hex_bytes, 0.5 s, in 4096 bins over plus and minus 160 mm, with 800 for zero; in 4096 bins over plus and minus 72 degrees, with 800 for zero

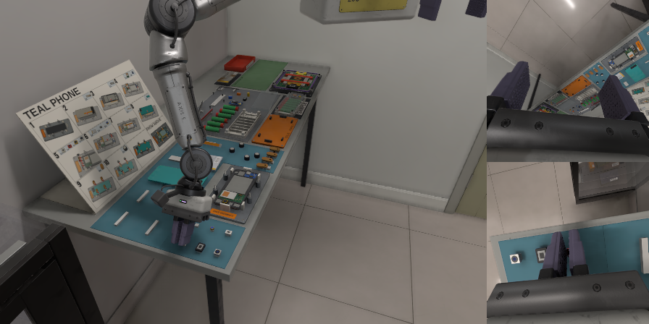R -141 578 544, -20 82 -54, -94 0 35, 8. L 384 122 674, 0 100 0, -97 0 -24, 94. Base. Camera 1413, 0 56 83, 100 0 0

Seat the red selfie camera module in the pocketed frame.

6586F354A7D38067E2EF2800800800800800800000800800800
